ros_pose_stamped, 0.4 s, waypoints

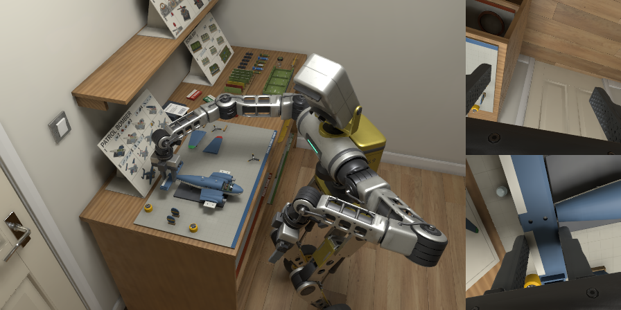R 601 -269 90, 0 0 -100, -82 57 0, 34. L 359 282 271, 29 -17 -94, 50 86 0, 110. Base. Camera 651 894 1228, -20 -71 -67, -95 30 -3
right_pose: {position: {x: 0.6011, y: -0.2689, z: 0.0898}, orientation: {x: -0.463, y: 0.886, z: -0.001, w: 0.000}}
right_gripper: {position: 0.0342}
left_pose: {position: {x: 0.3592, y: 0.2815, z: 0.2713}, orientation: {x: 0.257, y: 0.951, z: -0.045, w: 0.166}}
left_gripper: {position: 0.1100}
base: {forward: 0.0000, left: 0.0000, turn_left: 0.000}

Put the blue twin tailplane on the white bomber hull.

right_pose: {position: {x: 0.6012, y: -0.2688, z: 0.0871}, orientation: {x: -0.465, y: 0.885, z: 0.002, w: 0.001}}
right_gripper: {position: 0.0000}
left_pose: {position: {x: 0.3592, y: 0.2821, z: 0.2715}, orientation: {x: 0.257, y: 0.951, z: -0.044, w: 0.165}}
